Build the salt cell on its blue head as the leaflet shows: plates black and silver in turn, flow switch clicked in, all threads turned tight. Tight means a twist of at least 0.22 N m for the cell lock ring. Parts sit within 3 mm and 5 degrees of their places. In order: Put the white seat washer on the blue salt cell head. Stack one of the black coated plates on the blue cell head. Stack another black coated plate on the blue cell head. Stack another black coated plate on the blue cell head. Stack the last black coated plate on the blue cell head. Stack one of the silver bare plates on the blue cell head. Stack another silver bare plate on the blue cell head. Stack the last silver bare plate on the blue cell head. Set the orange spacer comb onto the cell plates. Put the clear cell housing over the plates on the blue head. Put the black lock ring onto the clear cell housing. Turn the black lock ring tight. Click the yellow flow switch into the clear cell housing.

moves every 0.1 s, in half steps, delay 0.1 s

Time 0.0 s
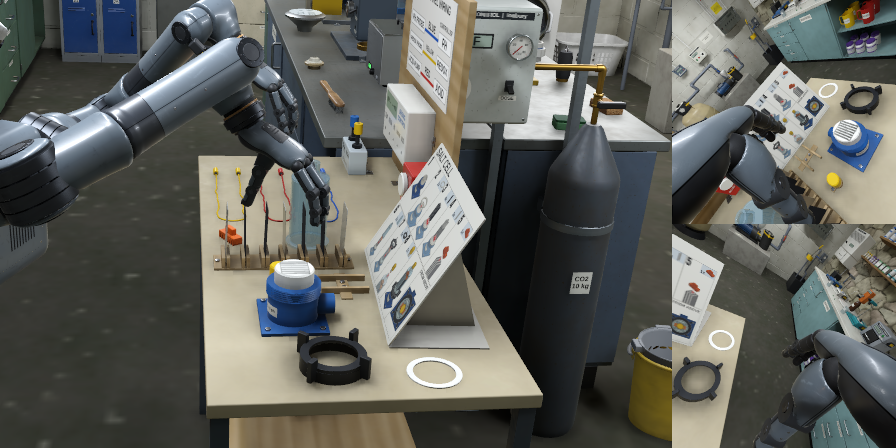C523 R487632585499600500596501473096t517487622i529606624m506607625r482607621e413603520 L470632689501600500404501528096t517513622i529394623m506393625r482393621e388647723

hold
B500500504
B500500515
B500500531
R499500504 L499500504 B500500546
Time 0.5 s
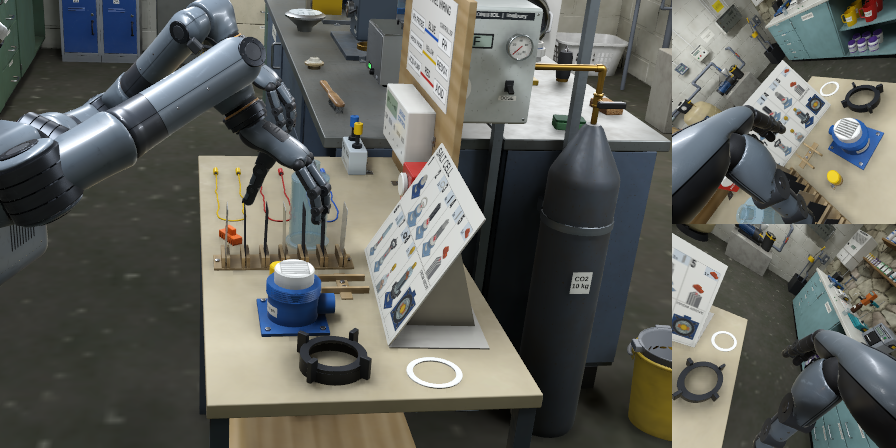C523 R487632588499600501597501475096t517487622i529606624m506607625r482607621e414603520 L467632691501600500403501525096t517513622i529394623m506393625r482393621e386647724

B500500557
R499498507 L497500506 B500500566
B500500572
L497500500 B500500575
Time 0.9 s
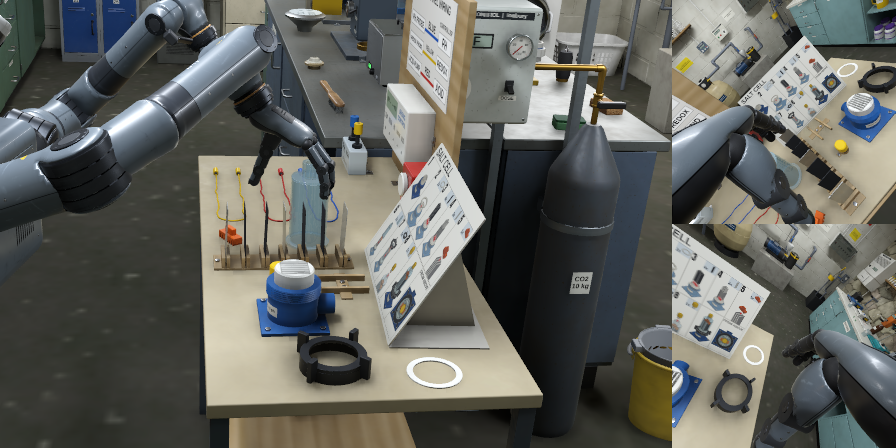C523 R488632614499600500600501493096t517487622i529606624m506607625r482607621e426603533 L450632712501600500400501508096t517513622i529394623m506393625r482393621e366647729

B500500574
B500500570
B500500563
B500500553
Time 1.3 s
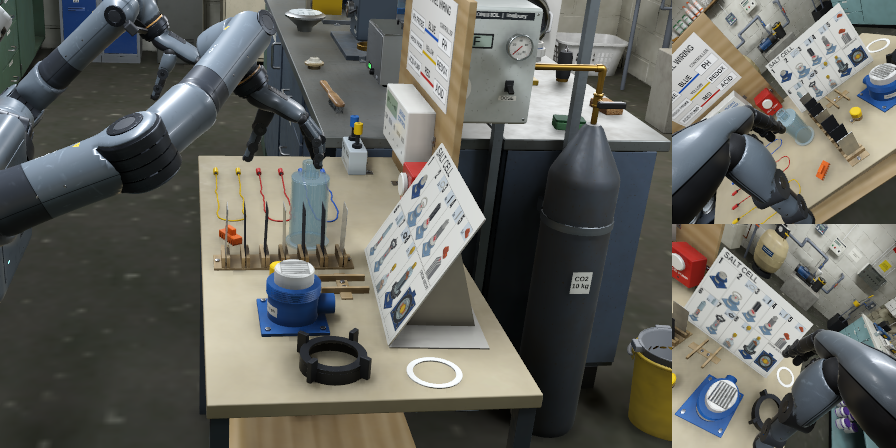C523 R483632641499600500599501512096t517487622i529606624m506607625r482607621e439603552 L427632730501600500401501489096t517513622i529394623m506393625r482393621e338647730

L501498496 B500500540
R501500496 B500500526
L504498496 B500500511
R503500494
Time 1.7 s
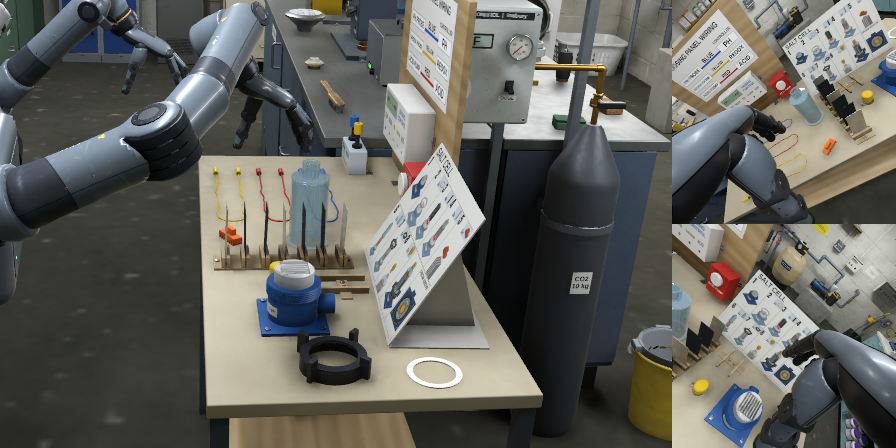C523 R476632659499600500597501525096t517487622i529606624m506607625r482607621e445603565 L409632740501600500403501476096t517513622i529394623m506393625r482393621e322647729

hold
L501500499
hold
hold
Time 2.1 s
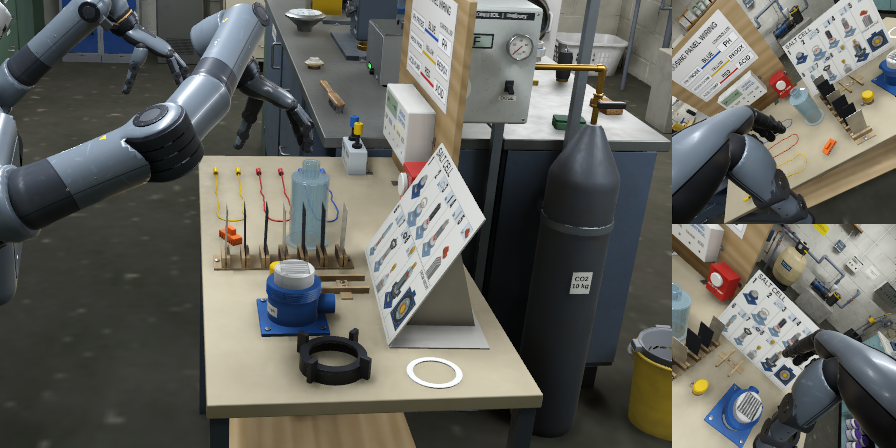C523 R477632658499600500597501524096t517487622i529606624m506607625r482607621e445603565 L410632739501600500403501476096t517513622i529394623m506393625r482393621e322647729

R500500500
hold
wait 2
R497502500503500503500
R496506501508502509500
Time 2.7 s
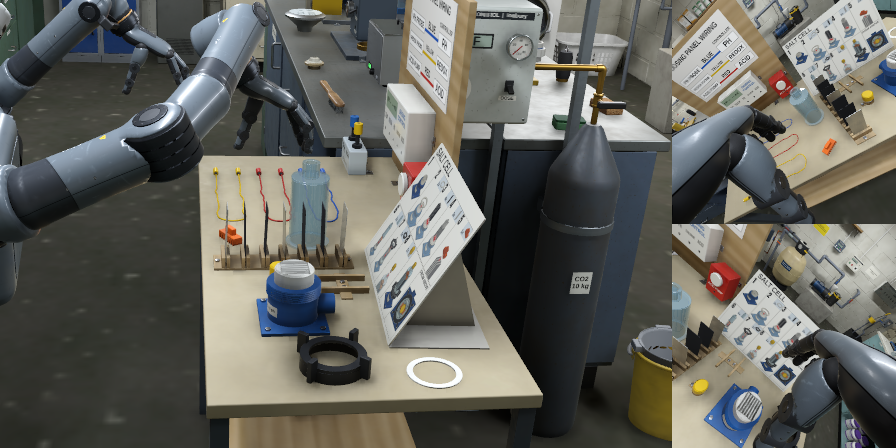C523 R477632658499600500597501524096t517487622i529606624m506607625r482607621e445603564 L410632740501600500403501476096t517513622i529394623m506393625r482393621e322647729

R494510500515506516500
R493514499521508521500e509518477
R490516498528510529500e510522468
R489514500534514537500e512528463
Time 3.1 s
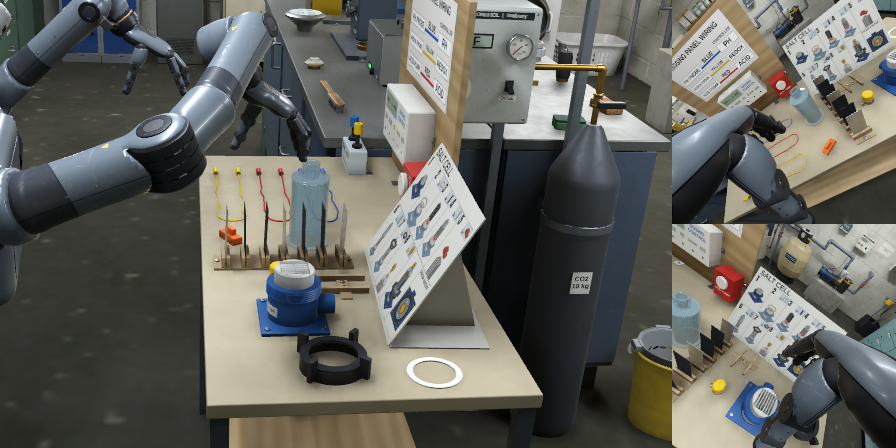C523 R475634659489599510597509521096t517487622i529606623m506607625r482607621e447606562 L410632740501600500403501476096t517513622i529394623m506393625r482393621e322647729

R486510500540518544500e513536459
R484502498545524551500e512542452
R484492498547528557500e509544449
R484476498550532563500e505544445
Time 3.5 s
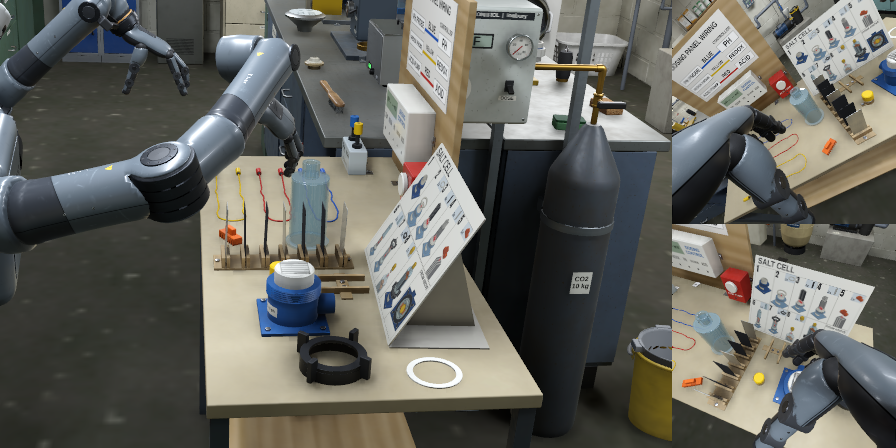C523 R471636660463584540593534514096t517487622i529606623m506607625r482607621e449613553 L410632740501600500403501476096t517513622i529394623m506393625r482393621e322647729

R486462497554536570500e502546442
R487444496556538577500e498542443
R494428491557540584500e494536445
R502414487555542591500e491534448
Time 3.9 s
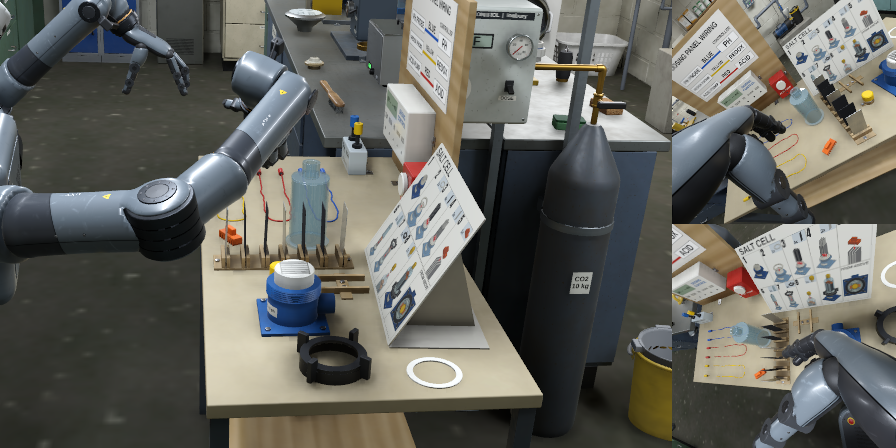C523 R468624661448529580564576514096t517487622i529606623m506607625r482607621e450622541 L410632740501600500403501476096t517513622i529394623m506393625r482393621e322647729

R513406482554542601500e488530448
R524402473554540610500e486528452
R539406465552538617500e485524456
R553418457549536625500e484522457
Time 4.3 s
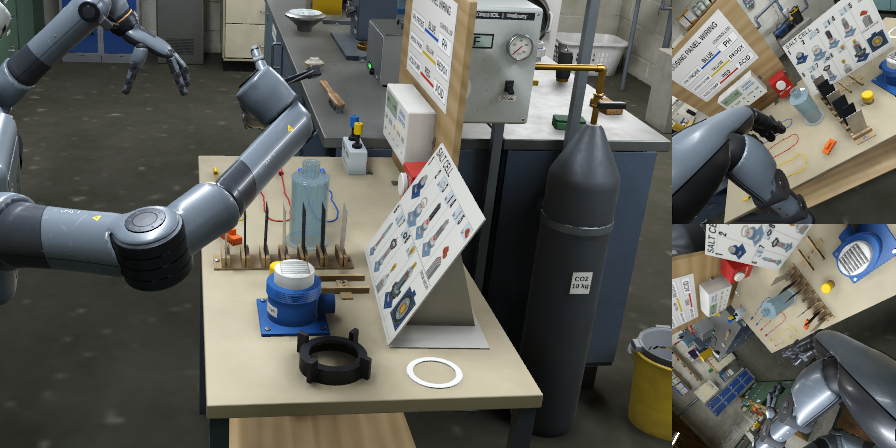C523 R471604658473471592512593533096t517487622i529606623m506607625r482607621e447628530 L410632740501600500403501476096t517513622i529394623m506393625r482393621e322647729

R569436447547532631500e482520462
R578460440544530636500e481518460
R587486435542528641500e479516459
R588512433544528642500e479516462
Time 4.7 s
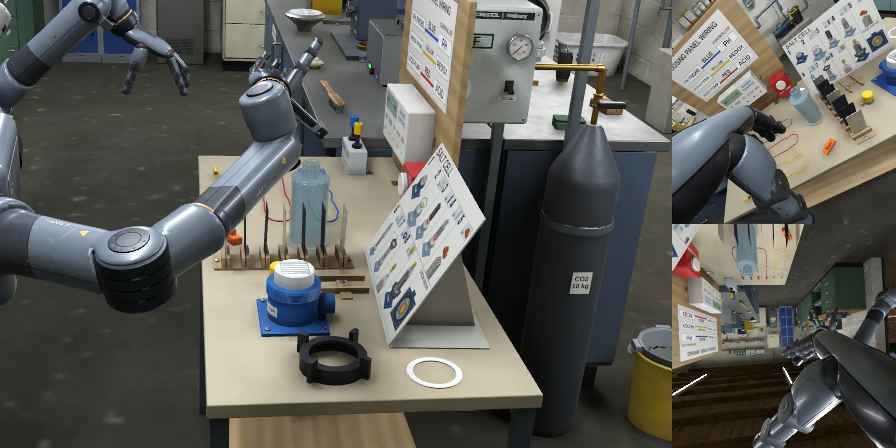C523 R490589644548451573443545568096t517487622i529606623m506607625r482607621e443631521 L410632740501600500403501476096t517513622i529394623m506393625r482393621e322647729

R588542436544528642500e479516467
R584566437542530641500
R576584443538534636500
R563590450534540623500e493508487
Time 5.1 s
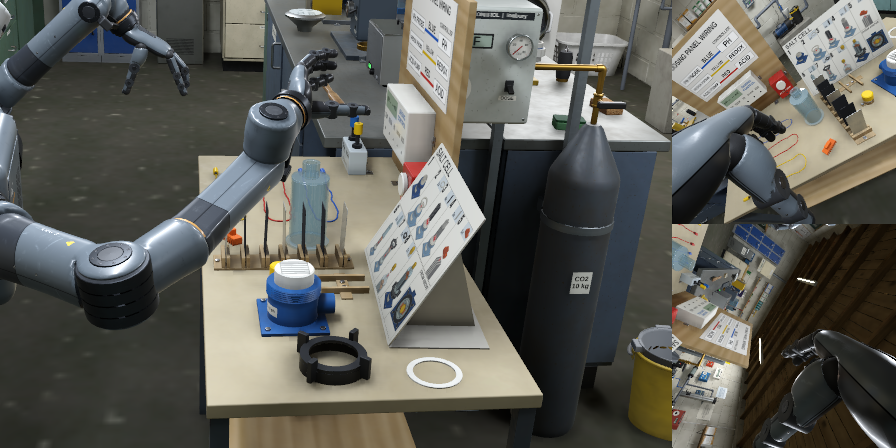C523 R510601630586509550457461581096t517487622i529606623m506607625r482607621e439633514 L410632740501600500403501476096t517513622i529394623m506393625r482393621e322647729

R549590458526542609500e500510500
R534586466519540594500e507510507
R522576473510538579500e511506514
R512568478502536568500e514504520
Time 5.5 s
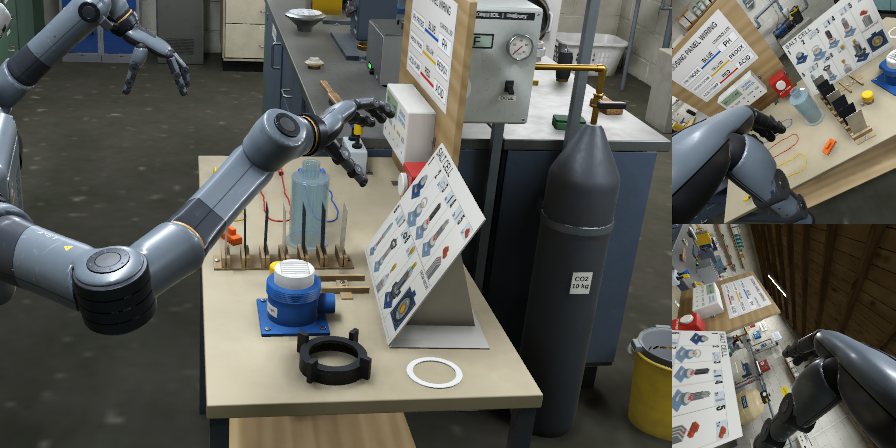C523 R519622621569564533523437575096t517487622i529606623m506607625r482607621e438635513 L410632740501600500403501476096t517513622i529394623m506393625r482393621e322647729

R502558482496532559500e517498523
R492552486494528554500e517500526
R483546488491524548500e517498526
R479542490490520544500e517498526
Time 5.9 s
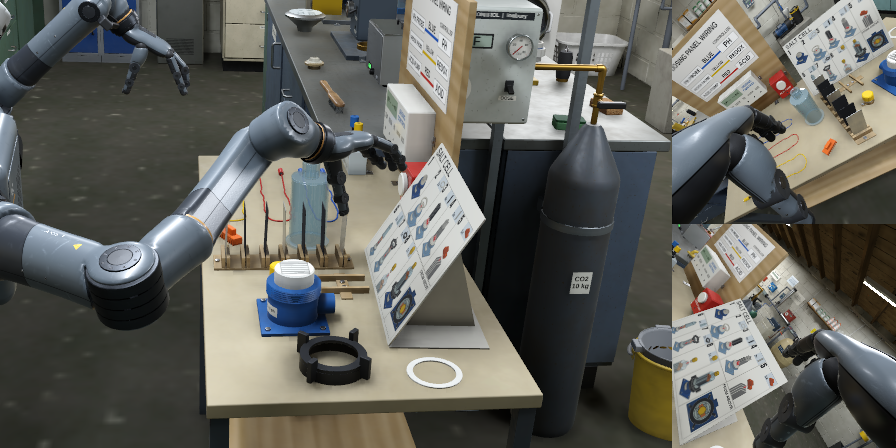C523 R518636617540590519562458566096t517487622i529606623m506607625r482607621e441635517 L410632740501600500403501476096t517513622i529394623m506393625r482393621e322647729

R476534490488518539500e514494523
R473528490488514534500e512498521
R473522493488512528500e511498520
R476520493490510524500e510498516
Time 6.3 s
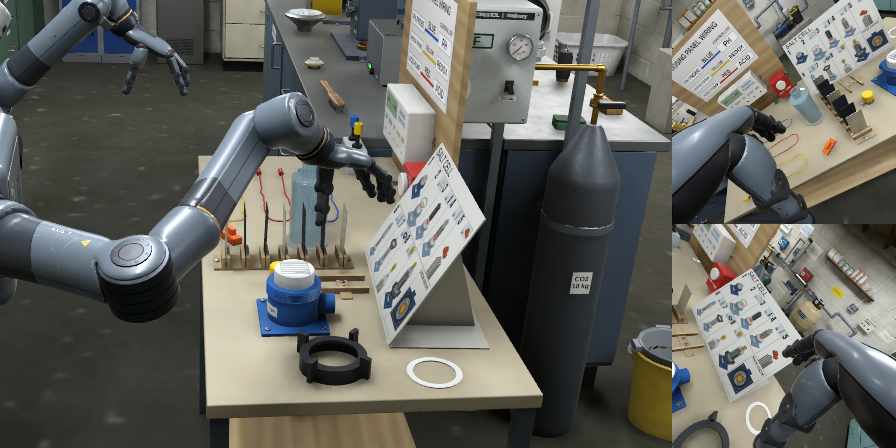C523 R513643615518598509577480561096t517487622i529606623m506607625r482607621e444635522 L410632740501600500403501476096t517513622i529394623m506393625r482393621e322647729

R477516494491508520500e507498513
R483510494493506515500e507498510
R487506496494504511500e504496507
R492504497497502508500e503500506
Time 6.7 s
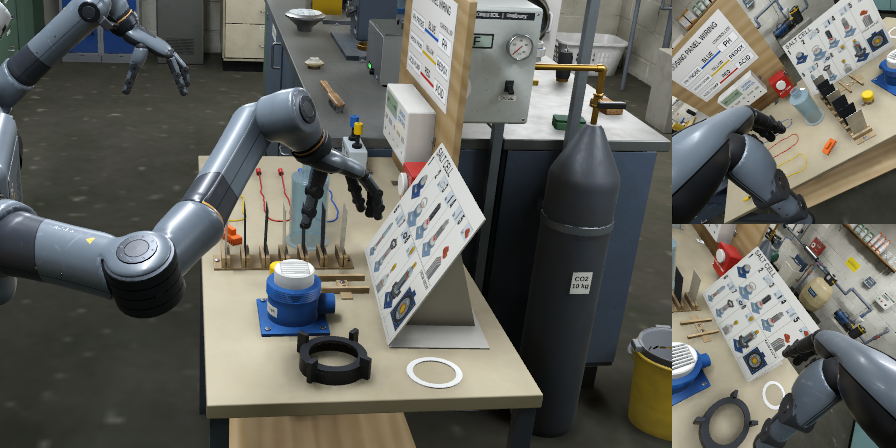C523 R508646613503600501582496557096t517487622i529606623m506607625r482607621e445635525 L410632740501600500403501476096t517513622i529394623m506393625r482393621e322647729

hold
R500500500
hold
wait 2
Rm500487500r500495501
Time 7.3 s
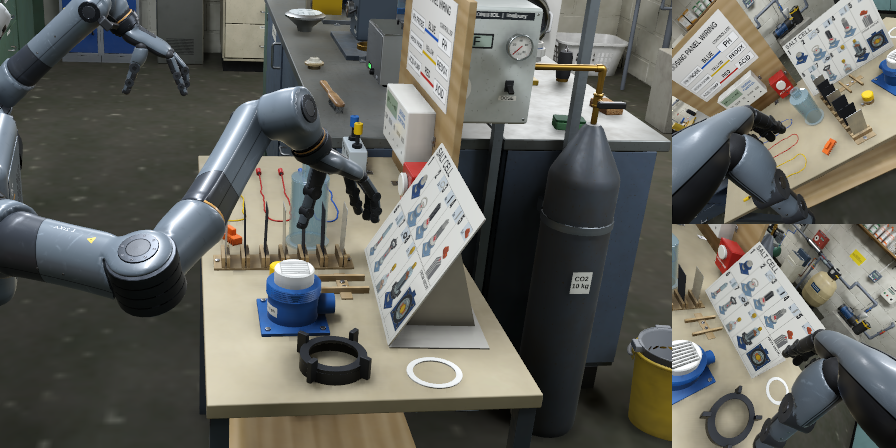C523 R507647613500600500583500556096t517487622i529606623m506607625r482607621e446635526 L410632740501600500403501476096t517513622i529394623m506393625r482393621e322647729

Rm500461491r502473499
Ri500499500m500444469r505441478
Rm500454455r504442453
Rm500477462r502466449
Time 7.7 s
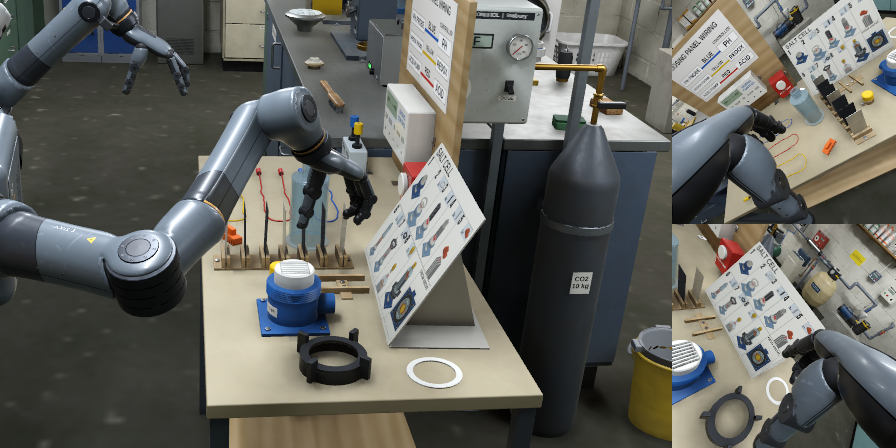C523 R507647613500600500583500556077t517487622i529605624m506556605r486559610e446635526 L410632740501600500403501476096t517513622i529394623m506393625r482393621e322647729

Rm500494480
Rr500500489
Rr500500497
R507498499500502500500t500504501i499491501
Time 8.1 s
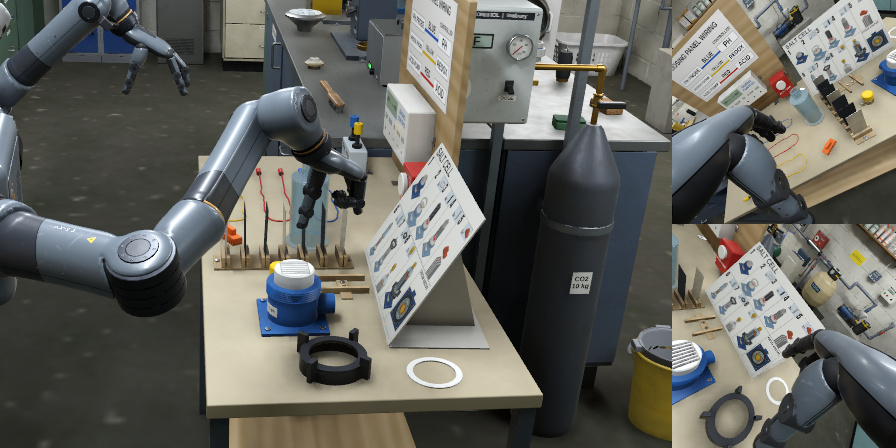C523 R507647613500600500583500556071t517487622i529605623m506544575r487540568e446635526 L410632740501600500403501476096t517513622i529394623m506393625r482393621e322647729

R526492495500506500500t500510502i499485502
R545508492500510500500t500510501i499485497
R561554488499514499500t500512500i499487491
R568598487499516499500t500511495i499488485
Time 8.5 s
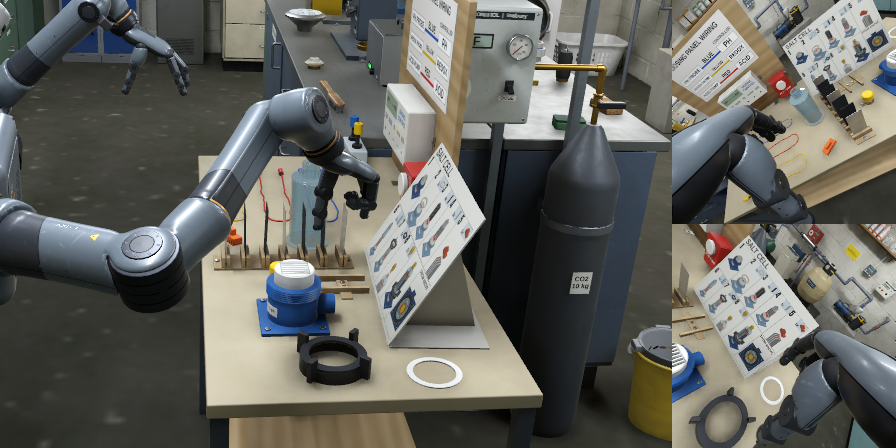C523 R513648611500600500586500551052t517497624i527588623m506544575r487540567e447635528 L410632740501600500403501476096t517513622i529394623m506393625r482393621e322647729

R571614487501516499500t500513488i499489488
R571614487501516499500t500512485i499490493
R569614485500518497500t500510489i499490498e503540523
R569614485500518497500t500510495i500495500e505536531
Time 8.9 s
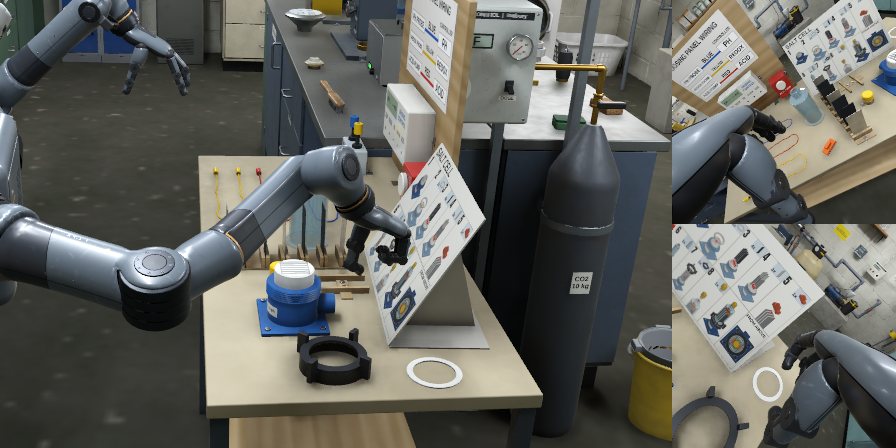C523 R529672609499600500591501541028t517514611i526573609m506544575r487540567e447643532 L410632739501600500403501476096t517513622i529394623m506393625r482393621e322647729

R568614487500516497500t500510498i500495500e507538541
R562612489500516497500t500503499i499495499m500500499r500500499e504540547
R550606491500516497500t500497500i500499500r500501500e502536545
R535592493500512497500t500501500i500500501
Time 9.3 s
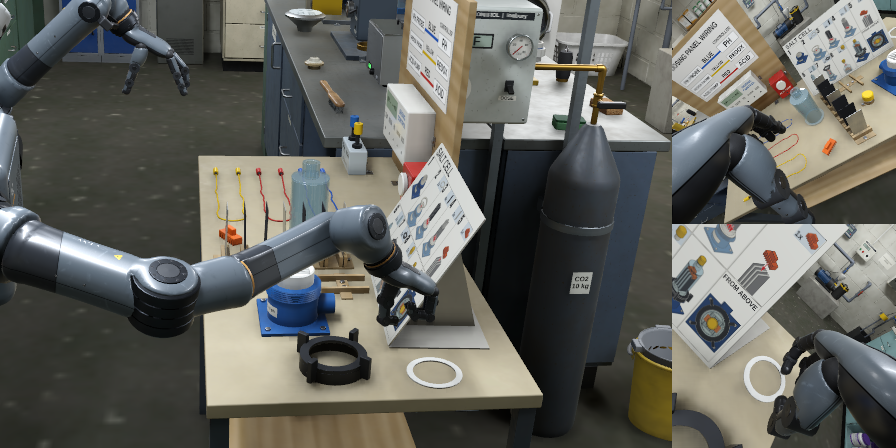C523 R542696606500600500596501529016t517522607i526566609m506544575r487540566e449651540 L410632740501600500403501476096t517513622i529394623m506393625r482393621e322647729

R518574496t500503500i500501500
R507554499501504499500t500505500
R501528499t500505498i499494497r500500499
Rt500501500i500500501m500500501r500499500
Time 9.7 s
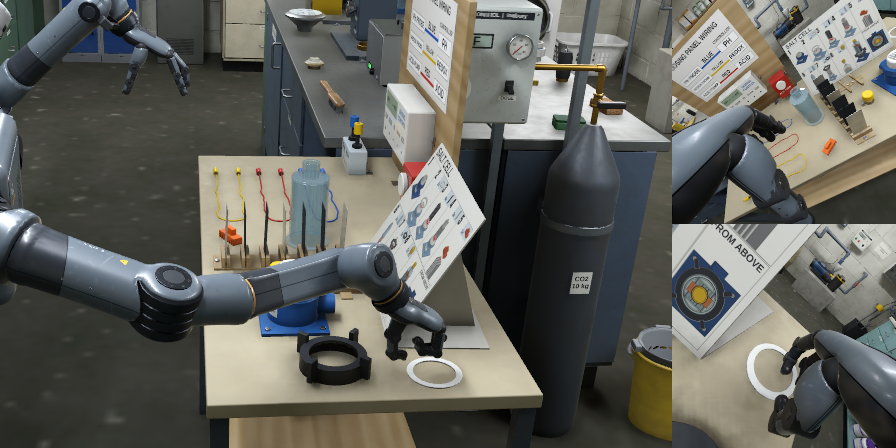C523 R546710605500600500597500524014t517525608i526567609m506544574r487541567e448657547 L410632740501600500403501476096t517513622i529394623m506393625r482393621e322647729

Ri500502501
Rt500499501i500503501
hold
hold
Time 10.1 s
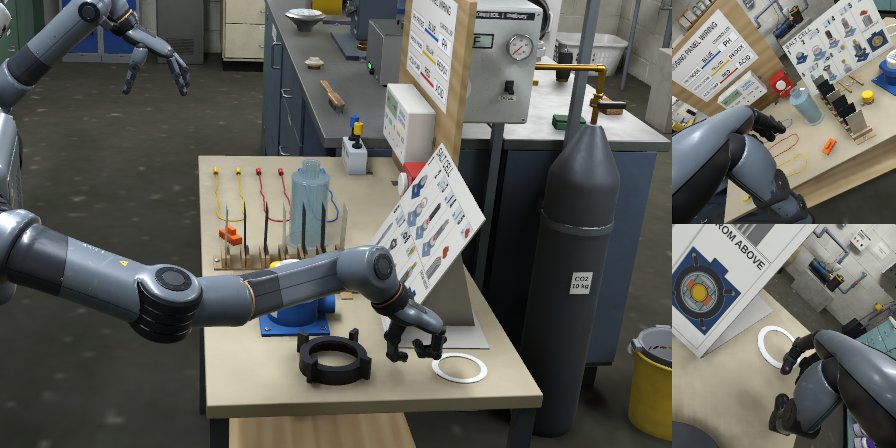C523 R546710605500600500597500524013t517525608i526567609m506544575r487540567e448657547 L410632740501600500403501476096t517513622i529394623m506393625r482393621e322647729

hold
R494466491500498500500
R486430480500494500500
R468414450500492500500
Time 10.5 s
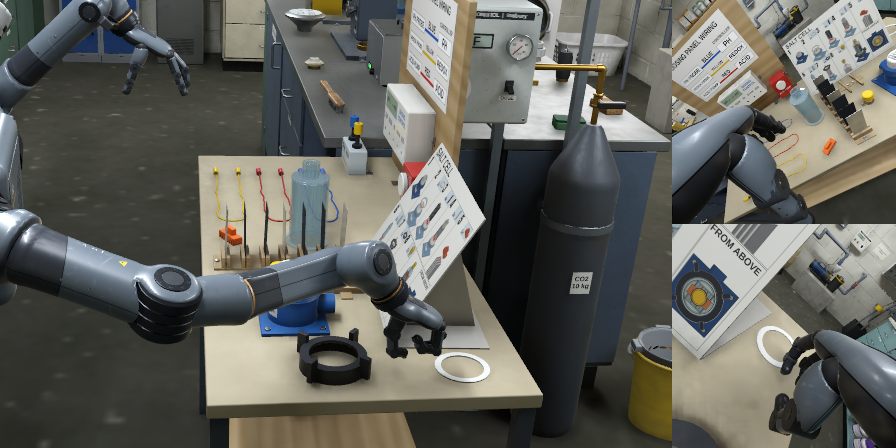C523 R546708605500600500597500525013t517526608i526567609m506544575r487540567e448657545 L410632740501600500403501476096t517513622i529394623m506393625r482393621e322647729

R450420423500492500500
R439428406499490501500e463468382
R436434403500490503500e455460388
R435436402500490503500
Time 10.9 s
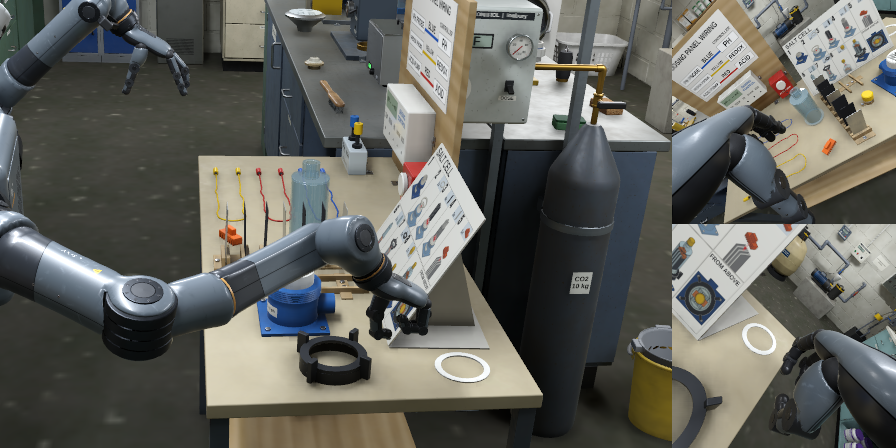C523 R535689588502600500595499532013t517526608i526567609m506544575r487540567e443651525 L410632739501600500403501476096t517513622i529394623m506393625r482393621e322647729

R436438403500490503500
R436438403500490503500
R439440409500490503500
R449450424
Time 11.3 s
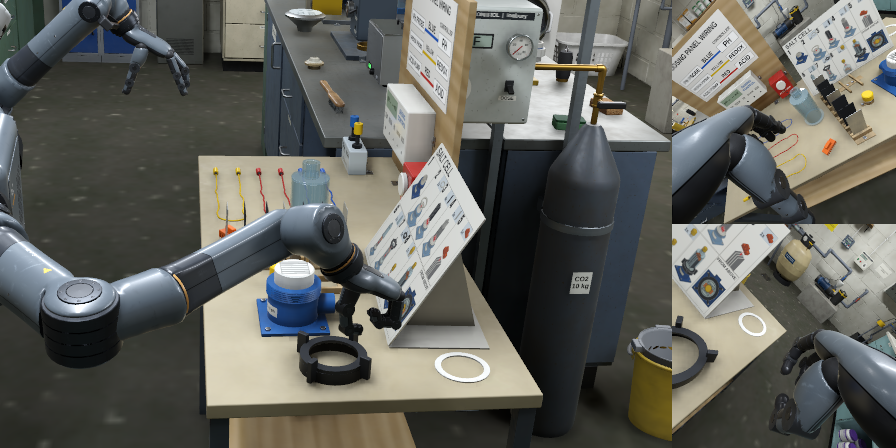C523 R521676568502600500592499538013t517526608i526567609m506544575r487540567e430642504 L410632740501600500403501476096t517513622i529394623m506393625r482393621e322647729

R462464444500496503500
R482482470
R496494490
hold
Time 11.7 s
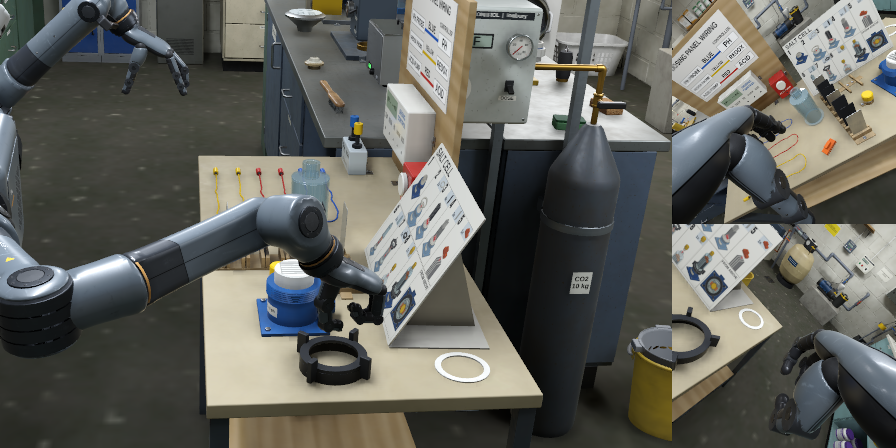C523 R515669558501600500591499541013t517526608i526567609m506544575r487540567e420634495 L410632739501600500403501476096t517513622i529394623m506393625r482393621e322647729

hold
B500500501
B504500511
B511500528
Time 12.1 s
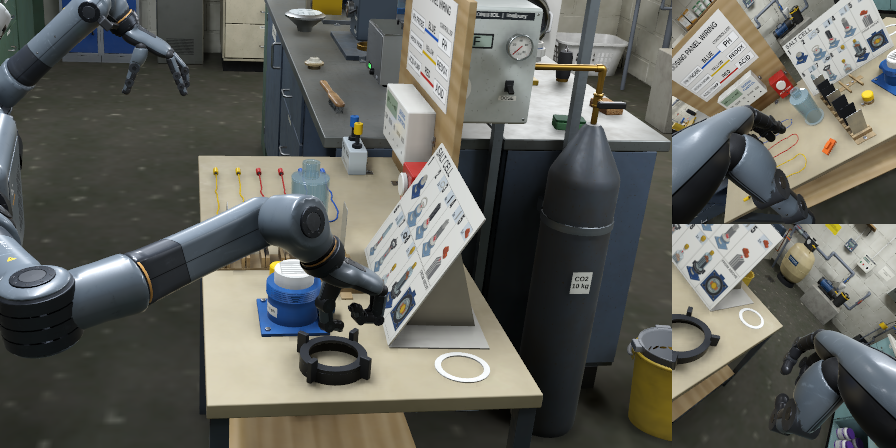C523 R515669558501600500591500541013t517526608i526567609m506544575r487540567e420634495 L410632740501600500403501476096t517513622i529394623m506393625r482393621e322647729

R503502506 B516501545
L504504507 B517501549
B514501538
B507500517
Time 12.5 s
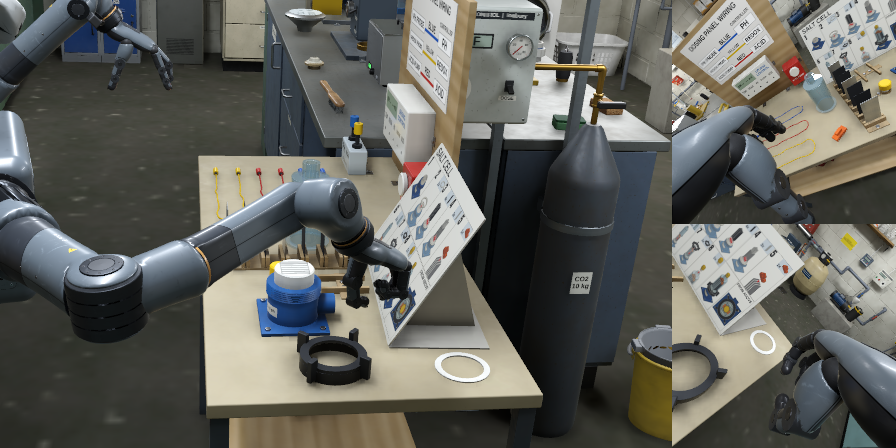C523 R526670583500600500585500552013t517526608i526567609m506544575r487540567e437634506 L399632749500600500407500464096t517513622i529394623m506393625r482393621e314647727

R496496490 L497496491
hold
L500496494
hold
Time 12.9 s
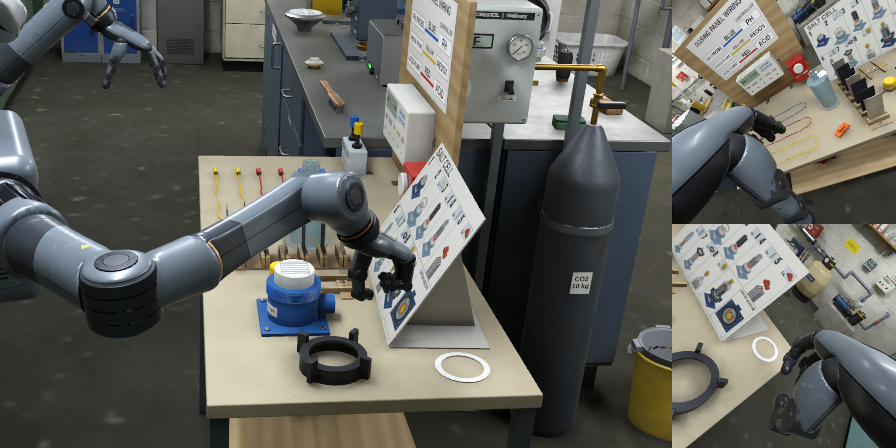C523 R526669584501600500585499553013t517526608i526567609m506544575r487540567e442634509 L397632749501600501407501463096t517513622i529394623m506393625r482393621e312647727

hold
hold
hold
hold
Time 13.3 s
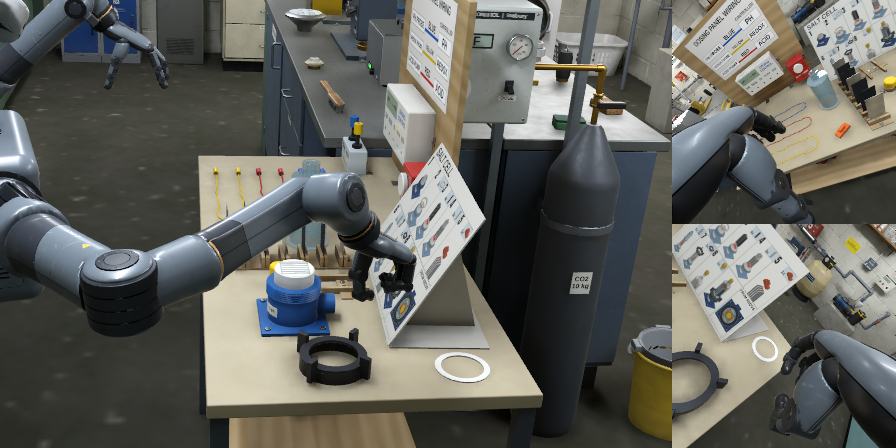C523 R527669585500600500585500553013t517526608i526567609m506544575r487540567e441634509 L398632750501600500407501463096t517513622i529394623m506393625r482393621e312647727

hold
R515482513500502500500
R532474527500506500500
R553512543500508500500
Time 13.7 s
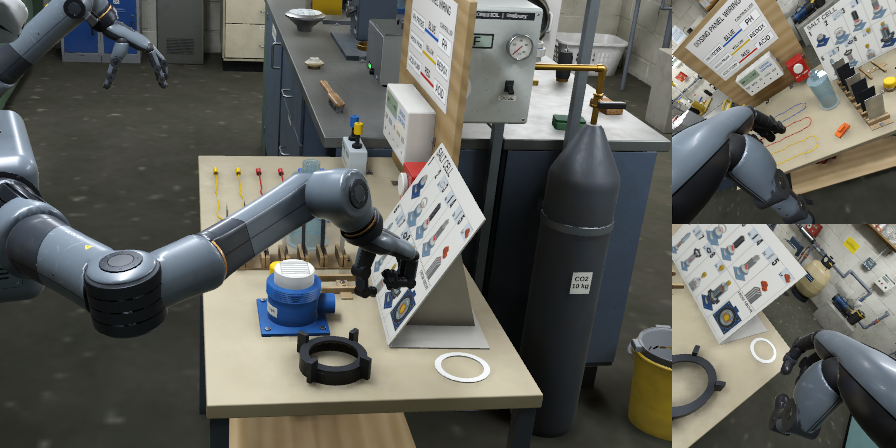C523 R529667586501600500585499552013t517526608i526567609m506544575r487540567e443634510 L398632749501600500407501463096t517513622i529394623m506393625r482393621e312647727

R567566555500510500500
R574594559500510500500
R574598559499510499500
R573596557500512497500
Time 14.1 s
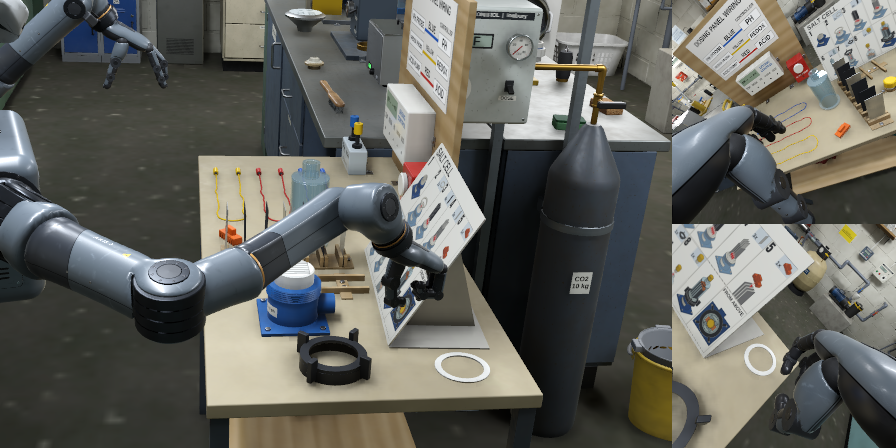C523 R543680597499600500589501546013t517526608i526567609m506544575r487540567e454643524 L398632750501600500407501463096t517513622i529394623m506393625r482393621e312647727

R569594556500512497500
R556592546500510497500
R541590533500508497500e512528567
R524576516500506497500 L501500499
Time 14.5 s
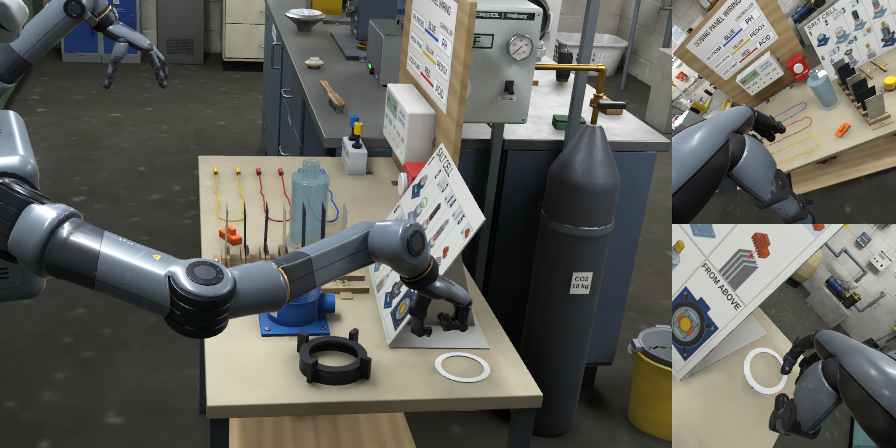C523 R555698607499600500592501540013t517526608i526567609m506544575r487540567e461653544 L398632750501600500407501463096t517513622i529394623m506393625r482393621e312647727

R511560506
R504536499
hold
hold
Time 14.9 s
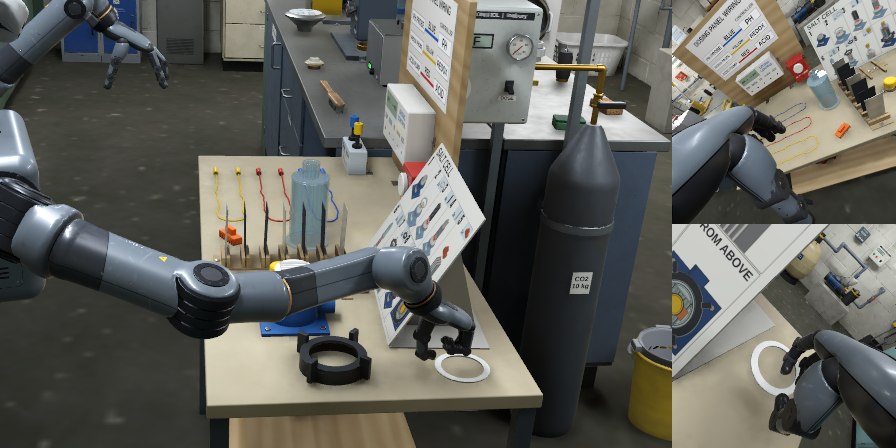C523 R558711610499600500593501537013t517526608i526567609m506544575r487540567e461657550 L398632750501600500407501463096t517513622i529394623m506393625r482393621e312647727

R500500503 L497500500
hold
hold
hold
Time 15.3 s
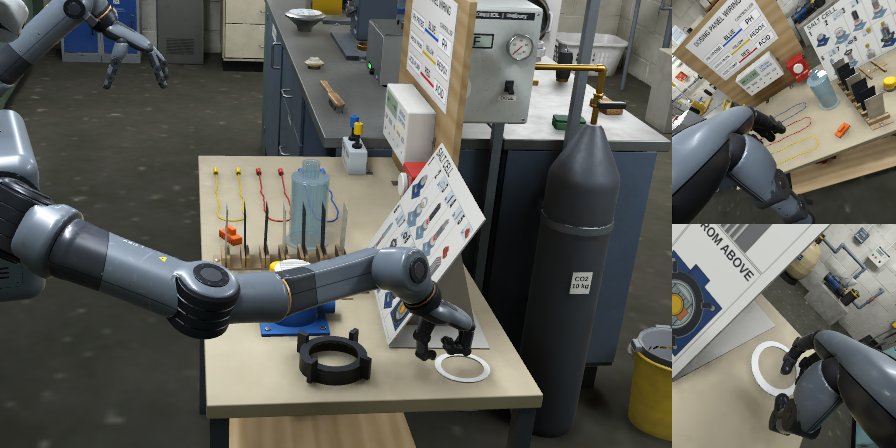C523 R558711610500600500593500537013t517526608i526567609m506544575r487540567e461657551 L398632750501600500407501463096t517513622i529394623m506393625r482393621e312647727

L500498500
R500498497
hold
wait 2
R507514504
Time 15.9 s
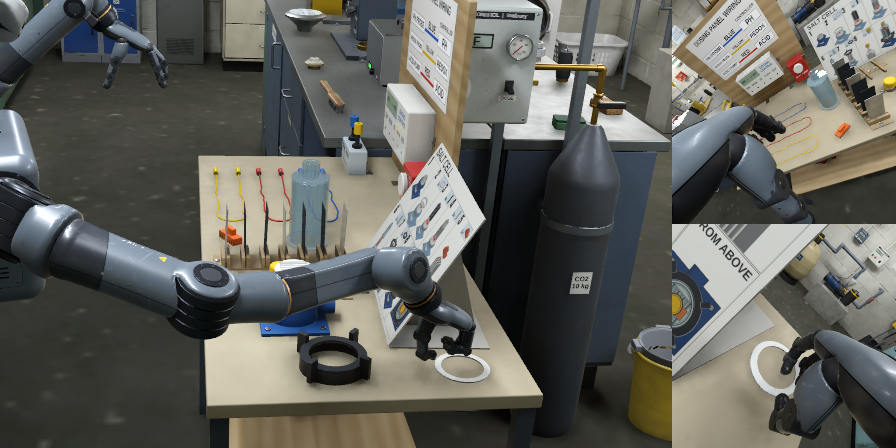C523 R559711610500600500593500537013t517526608i526567609m506544575r487540567e461657550 L398632750501600500407501463096t517513622i529394623m506393625r482393621e312647727

R514528506
R510532504
R504530501
R500528500
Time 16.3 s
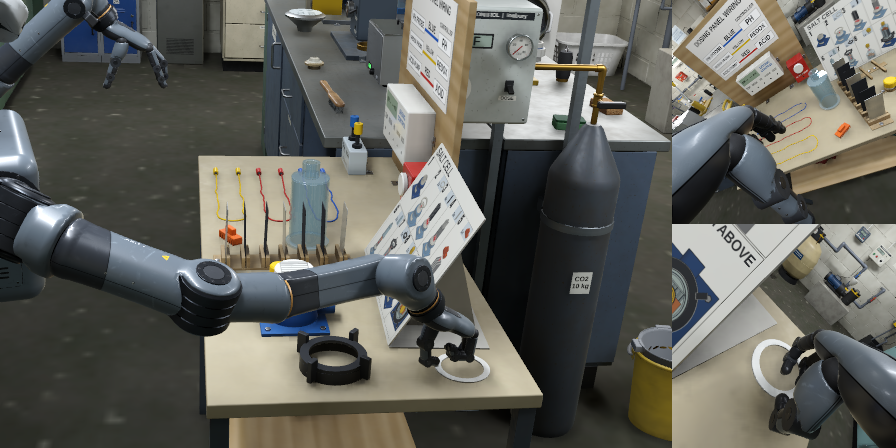C523 R560715610500600500593500537013t517526608i526567609m506544575r487540567e461658555 L398632750501600500407501463096t517513622i529394623m506393625r482393621e312647727

R500524500
R499516499
R500506500
hold
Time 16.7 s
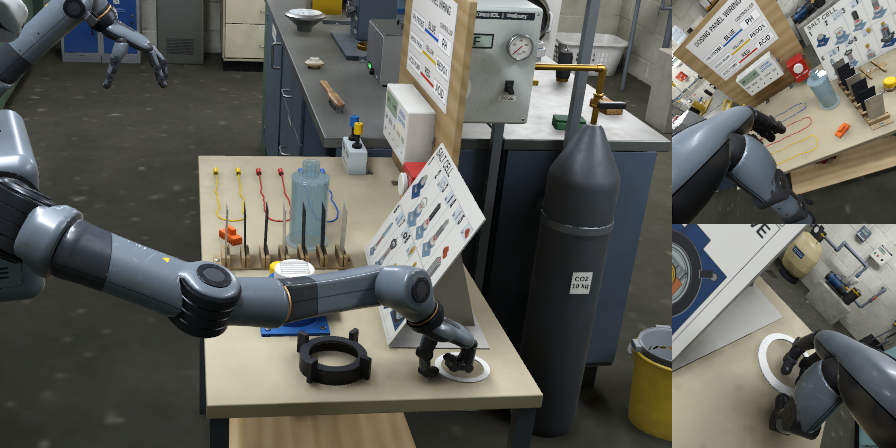C523 R560720611500600500593500537013t517526607i526567609m506544575r487540567e461660556 L398632750501600500407501463096t517513622i529394623m506393625r482393621e312647727

hold
R500504500t500505500i500496500
hold
Ri500496500
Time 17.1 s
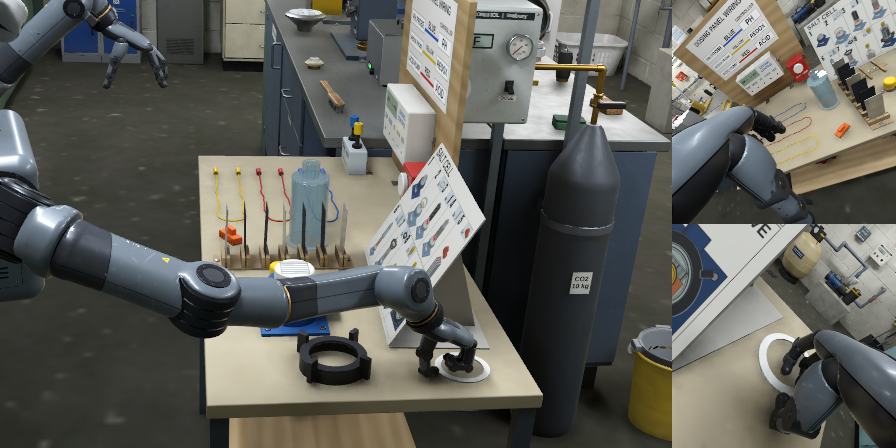C523 R560720611500600500593500537010t517528607i526565608m506544575r487540567e461660556 L398632750501600500407501463096t517513622i529394623m506393625r482393621e312647727

Ri500496501
Ri500496501
Rt500501501i500496501
R499502499t500502500i500495500
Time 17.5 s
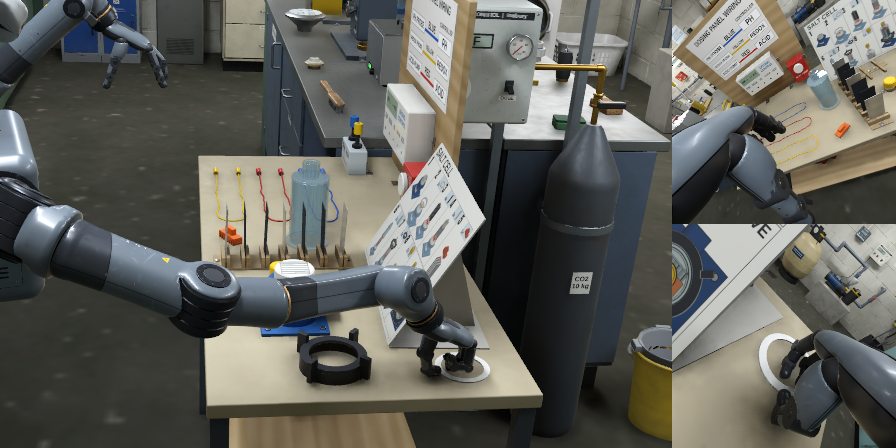C523 R560720611500600500593500537004t517531607i525560609m506544575r487540567e461660556 L397632750501600500407501463096t517513622i529394623m506393625r482393621e312647727

R499496499t500503500i500495500
R500490500t500503500i500495500
R501482499t500504500i500495500
R500476500t500500499i500499499m500500499
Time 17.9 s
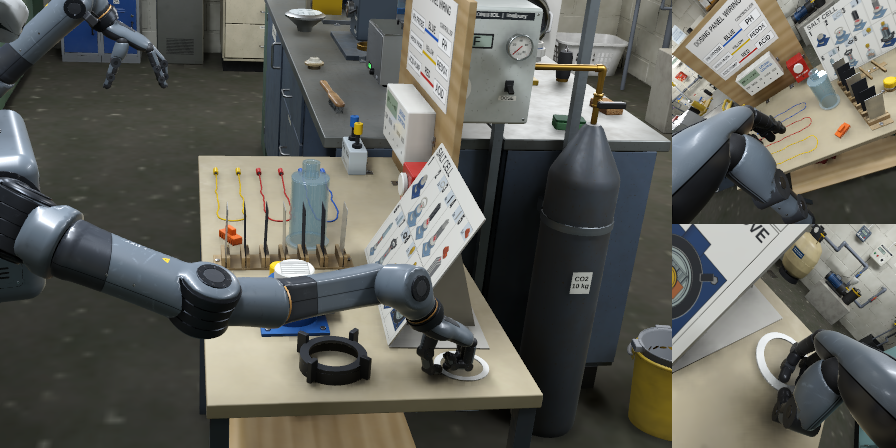C523 R560719611500600500593500537000t517534608i525554609m506544575r487540567e461660556 L398632750501600500407501463096t517513622i529394623m506393625r482393621e312647727

R499462499t501502498i500498497m500500497r500500498
R497446494r500500497
R490426479t501504499i500496499m500500497r500500497
R479412470t500503500m500500497r500500497e501464441
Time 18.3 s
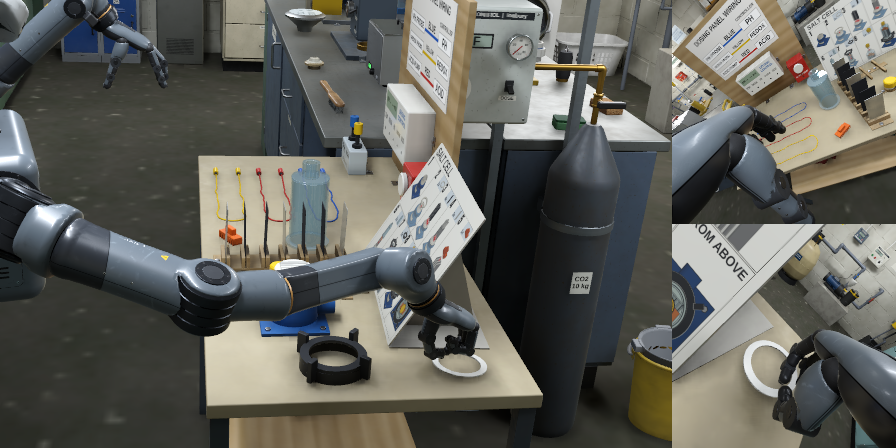C523 R560709610500600500593500537000t518535606i524552607m506544573r487540565e461657553 L398632750501600500407501463096t517513622i529394623m506393625r482393621e312647727

R462412467t499501502i500501502m500500503r500500503 L500500497
R441424477500502503500t499503501i500500501
R419446498t500504501i500499501
R406464522500500503500t500505500 L499500501
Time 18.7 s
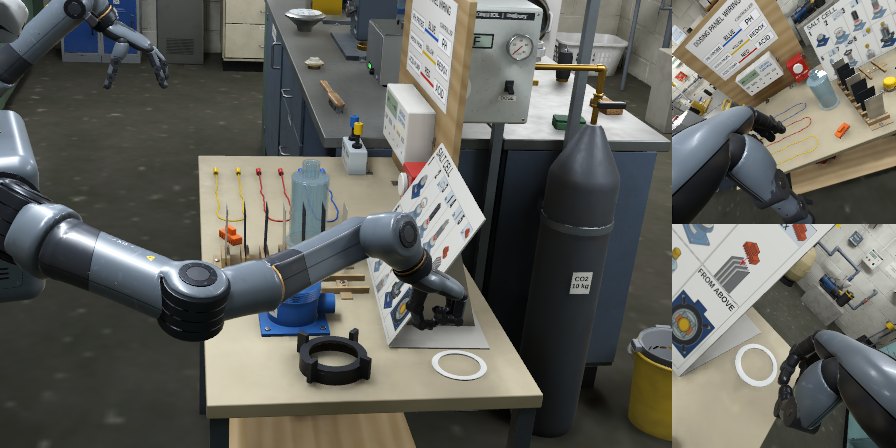C523 R550692604500600500593500536000t517538607i524552609m506544575r487540566e459651538 L398632749501600500407501463096t517513622i529394623m506393625r482393621e312647727

R399478537t500501499i500499499
R399486543t501502498i500497498m500500498r500501498
R400492547499500504500m500500497r500500497e492496483
R402494548m500500497r500500497
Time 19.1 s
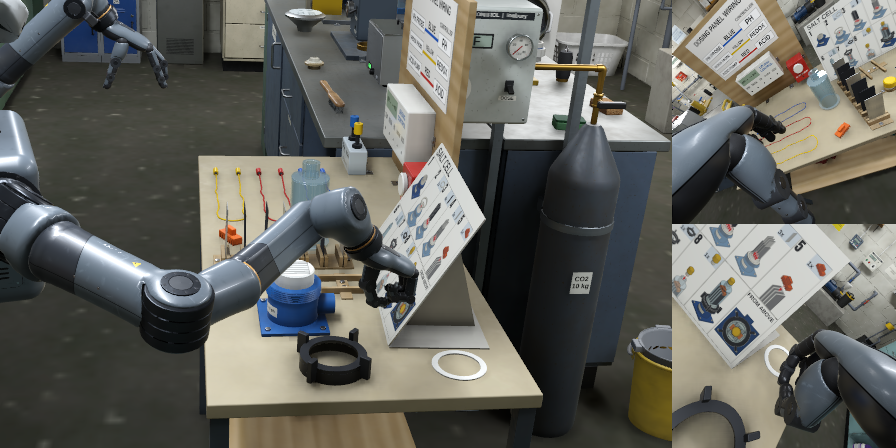C523 R532687610500600500593500537000t517539607i524551609m506544575r487540567e455650528 L398632750501600500407501463096t517513622i529394623m506393625r482393621e312647727

R403492553m500500497r500500497
R405490557m500500497
R407488560500498503500r500501498
R412484564
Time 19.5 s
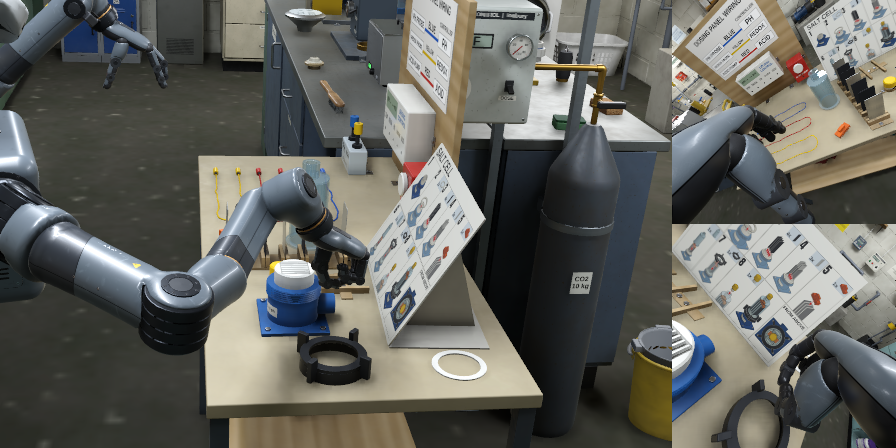C523 R509685623499600499593501537000t517539607i524550608m506544570r487541562e455650528 L398632750501600500407501463096t517513622i529394623m506393625r482393621e312647727

R419478571500500503500m500500499e522502548
R427476574e525498560
R437482573t500502499e523500564
R445492567
